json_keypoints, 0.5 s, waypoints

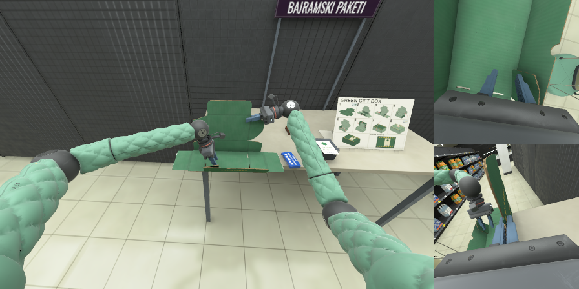R 871 -221 220, 9 95 -29, 99 -11 -6, 3. L 748 -42 49, -4 -34 -94, -99 11 0, 39. Base. Camera 149 -7 643, 78 -6 -63, -7 -100 0
{"right": {"points": [861.0, -335.4, 254.5, 860.1, -219.8, 220.4, 882.7, -222.2, 219.1]}, "left": {"points": [752.6, -1.6, 161.8, 719.0, -38.6, 48.8, 777.4, -45.2, 48.9]}, "base": [0.0, 0.0, 0.000]}

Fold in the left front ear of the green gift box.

{"right": {"points": [861.7, -334.5, 249.3, 862.1, -219.0, 215.5, 881.9, -221.2, 214.0]}, "left": {"points": [793.1, 48.0, 179.0, 759.5, 10.5, 66.2, 818.0, 3.9, 66.3]}, "base": [0.0, -0.2, -0.001]}
